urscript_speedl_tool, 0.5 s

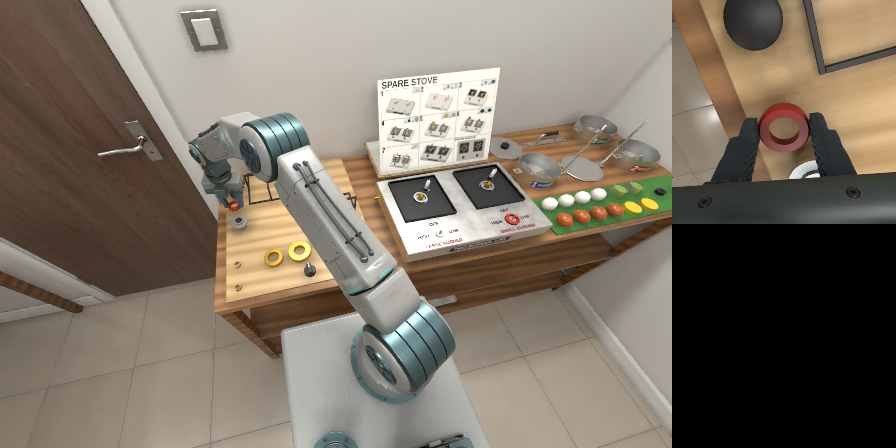R -341 671 566, -1 100 1, 100 1 4, 40. Base. Head -14 54. Camera 727, 0 81 58, 100 0 0

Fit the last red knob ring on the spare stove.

speedl(in_tool([-0.048, 0.194, -0.091, 0.00, 0.00, 0.00]), a=5)
rq_move(185)
set_base([0.000, 0.000, 0.000])
set_head([0.00, 0.00])
